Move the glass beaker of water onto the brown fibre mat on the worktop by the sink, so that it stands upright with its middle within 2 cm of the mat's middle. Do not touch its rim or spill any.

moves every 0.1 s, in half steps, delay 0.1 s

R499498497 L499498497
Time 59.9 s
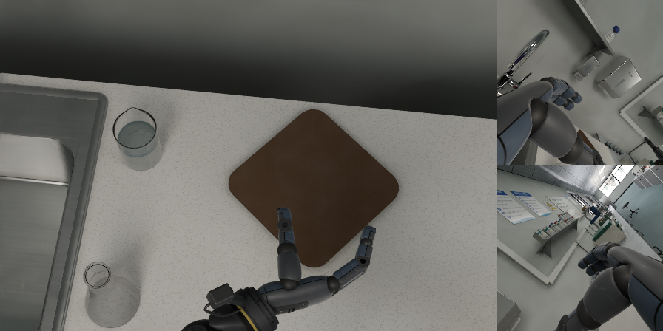C566 R524733329528495596596501472083t517489604i526592607m507592607e545718251 L390742308600500507507501400083t517511604i526408607m507408607e340813252

R497500501500498500500
R491502506498496499500
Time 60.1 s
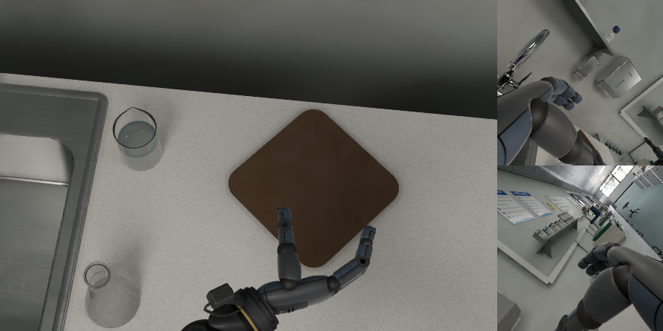C566 R524733329528495596596501472083t517489604i526592607m507592607e545718251 L390742308600500507507501400083t517511604i526408607m507408607e340813252

R481510514494490498500
R471518527492484497500
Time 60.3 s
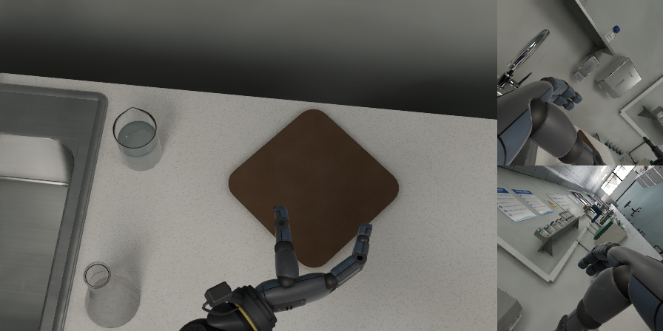C566 R523733330526496597597500474083t517489604i526592607m507592607e544718252 L390742308600500507507501400083t517511604i526408607m507408607e340813252

R461526539490476496500
R451530547486472496500e506520554
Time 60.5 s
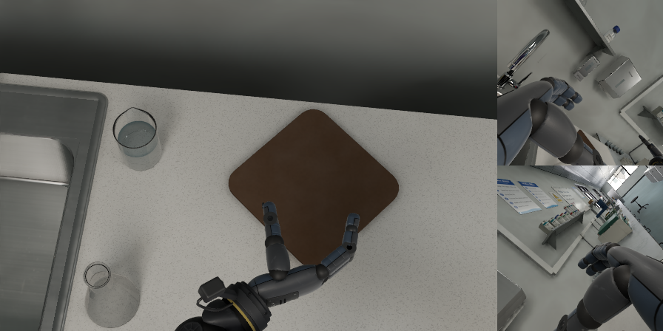C566 R520735333521499598598499479083t517489604i526592607m507592607e544718254 L390742308600500507507501400083t517511604i526408607m507408607e340813252

R448532552484470495500e507524556
R448534555486468496500
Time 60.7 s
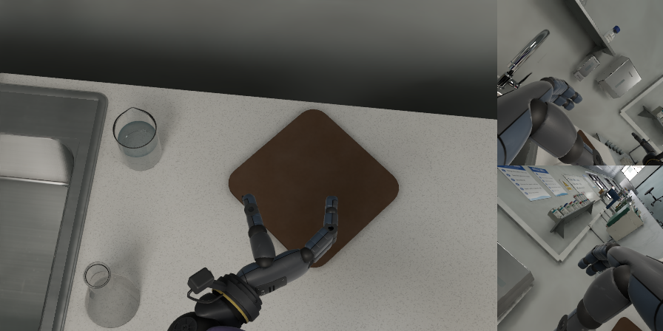C566 R515739338511503599599496489083t517489604i526592607m507592607e544720259 L390742308600500507507501400083t517511604i526408607m507408607e340813252

R446536551486468496500e494514543
R447538549484468495500e503530552
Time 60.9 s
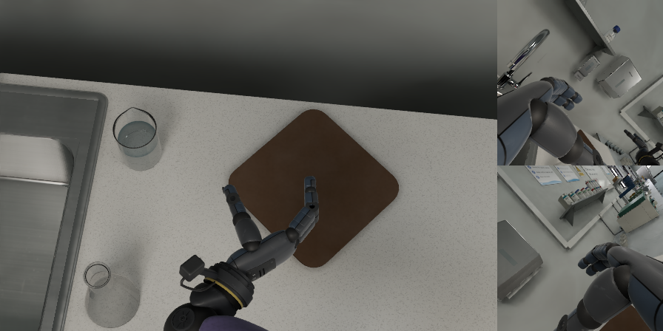C566 R507744346496510599600494505083t517489604i526592607m507592607e544722264 L390742308600500507507501400083t517511604i526408607m507408607e340813252

R451542552484470495500e504532550
R452548550486470496500e498524544
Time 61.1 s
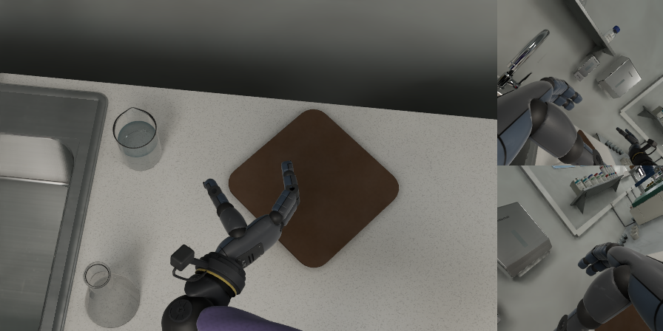C566 R501749352485516597598493516083t517489604i526592607m507592607e544725269 L390742308600500507507501400083t517511604i526408607m507408607e340813252

R452550545486468496500e494518536
R457552541484468495500
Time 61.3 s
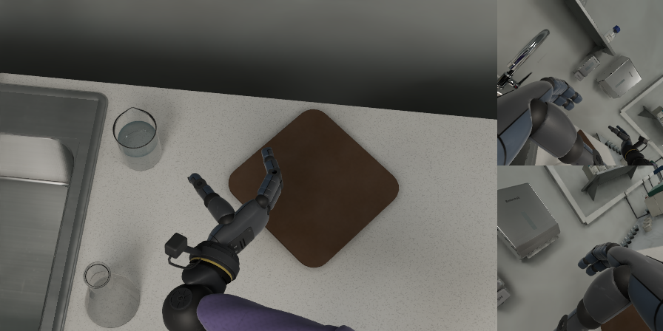C566 R495755358474522594596492528083t517489604i526592607m507592607e544728274 L390742308600500507507501400083t517511604i526408607m507408607e340813252

R460558541484470495500
R461564539486468496500
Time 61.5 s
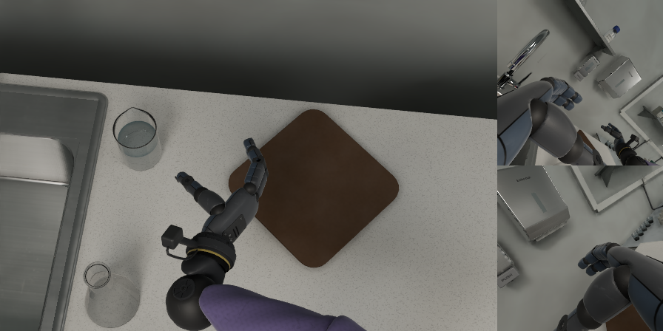C566 R490762363464528589591492540083t517489604i526592607m507592607e544730277 L390742308600500507507501400083t517511604i526408607m507408607e340813252

R463566536486468496500
R468568532484470495500
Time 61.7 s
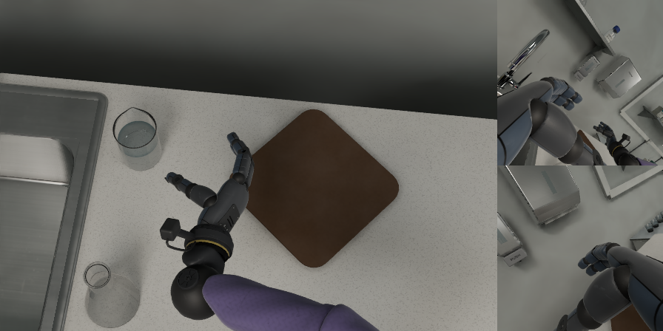C566 R486770368454533582586493551083t517489604i526592607m507592607e543732281 L390742308600500507507501400083t517511604i526408607m507408607e340813252

R470570528484470495500
R472574525485470498500
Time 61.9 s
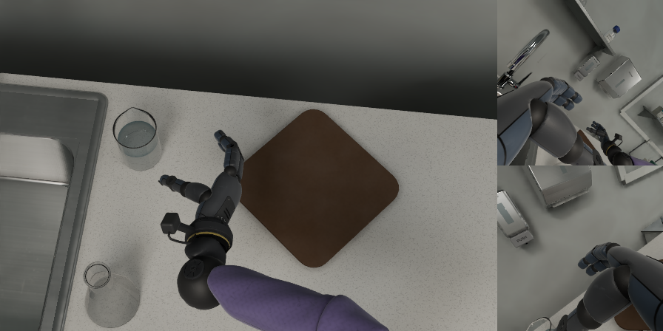C566 R482778371446539574579494561083t517489604i526592607m507592607e543735284 L390742308600500507507501400083t517511604i526408607m507408607e340813252

R477568521486472496500
R483558515488476497500
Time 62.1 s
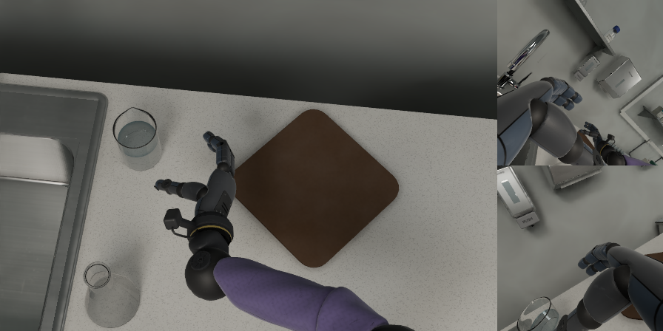C566 R479786374438544565572497569083t517489604i526592607m507592607e543739288 L390742308600500507507501400083t517511604i526408607m507408607e340813252

R487544509492482497500
R492526505496488500500
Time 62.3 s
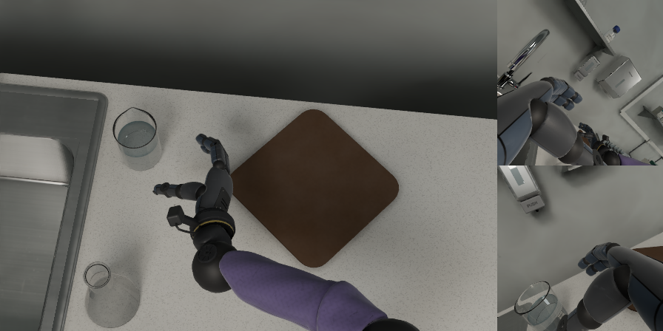C566 R477793376434547558566499575083t517489604i526592607m507592607e543742290 L390742308600500507507501400083t517511604i526408607m507408607e340813252

R496510500497494501500
R499502497498498499500
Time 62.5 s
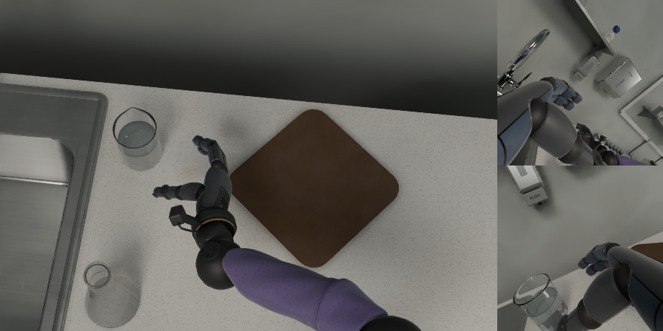C566 R476796376432548555563500578083t517489604i526592607m507592607e543744291 L390742308600500507507501400083t517511604i526408607m507408607e340813252

hold
hold
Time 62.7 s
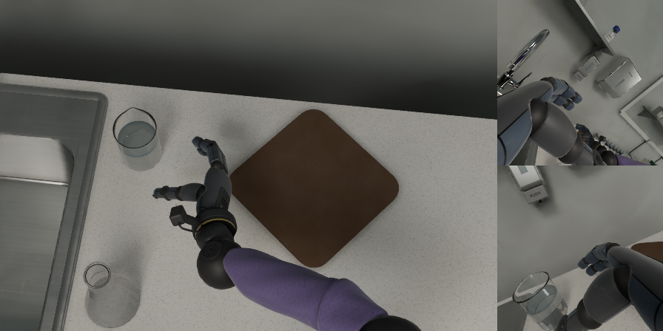C566 R476796376432549554562501578083t517489604i526592607m507592607e543744292 L390742308600500507507501400083t517511604i526408607m507408607e340813252

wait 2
R499494497
R498492496
hold
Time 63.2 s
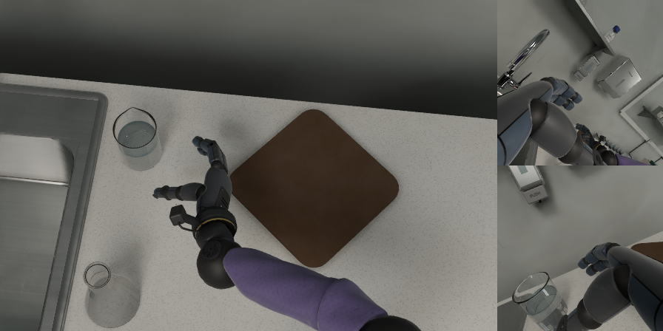C566 R476796376432549554562500578083t517489604i526592607m507592607e543744292 L390742308600500507507501400083t517511604i526408607m507408607e340813252

hold
R500496496
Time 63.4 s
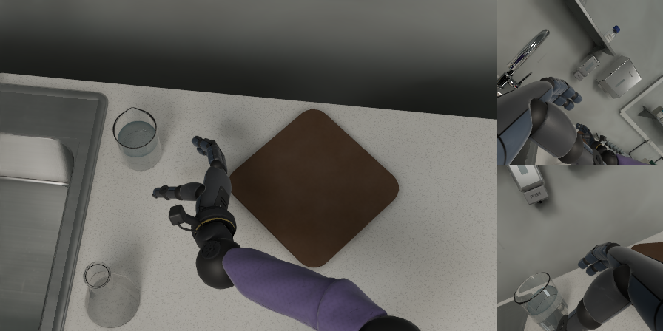C566 R476795376432549554562500578083t517489604i526592607m507592607e543744291 L390742308600500507507501400083t517511604i526408607m507408607e340813252

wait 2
R497500501
R494504506
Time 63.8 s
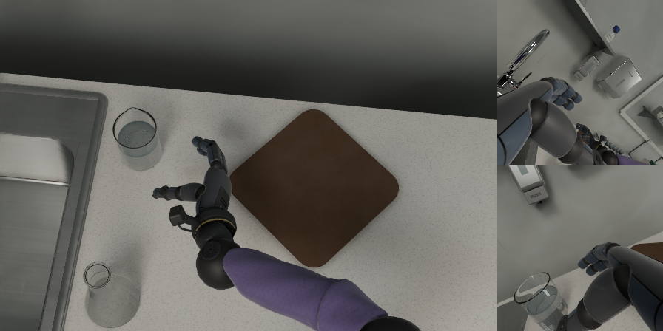C566 R476795376432549554562500578083t517489604i526592607m507592607e543743291 L390742308600500507507501400083t517511604i526408607m507408607e340813252

R487512513
R480520520
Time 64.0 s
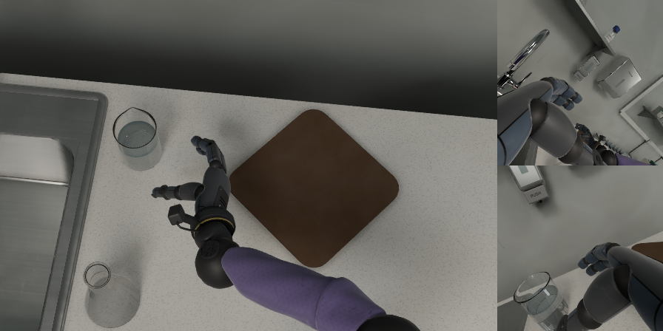C566 R475796377432549554562500578083t517489604i526592607m507592607e542744292 L390742308600500507507501400083t517511604i526408607m507408607e340813252

R470526528
R461530535e457530546
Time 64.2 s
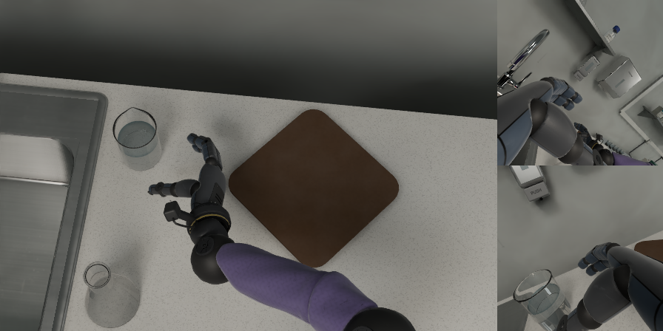C566 R473799379432549554562500578083t517489604i526592607m507592607e540745295 L390742308600500507507501400083t517511604i526408607m507408607e340813252

R456532536e457536546
R455530533502500501500e456540543
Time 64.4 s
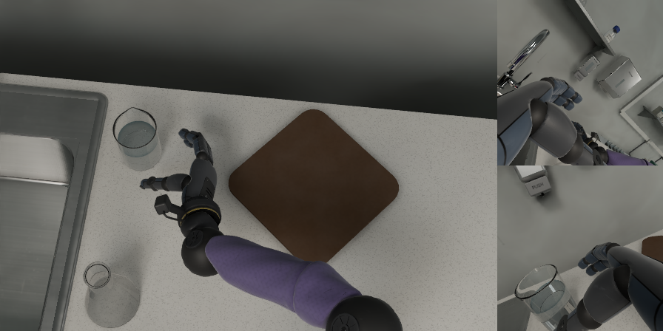C566 R469802383432549554562500578083t517489604i526592607m507592607e535748300 L390742308600500507507501400083t517511604i526408607m507408607e340813252

R458524528e459534535
R468522525t500502501i500498500m500498500
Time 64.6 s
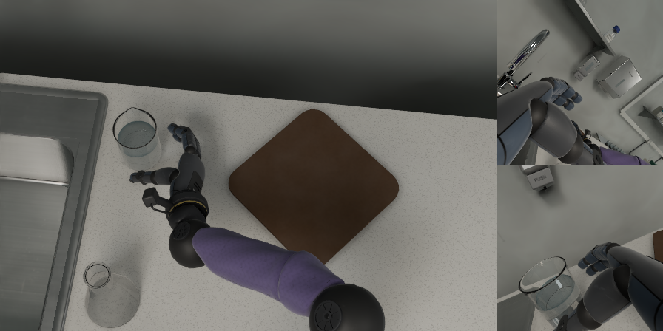C566 R464806388432549554562500578083t517489604i526592607m507592607e531752304 L390742308600500507507501400083t517511604i526408607m507408607e340812252

R476512515t500506502i500496501
R486506508t500502501i500498500m500498500
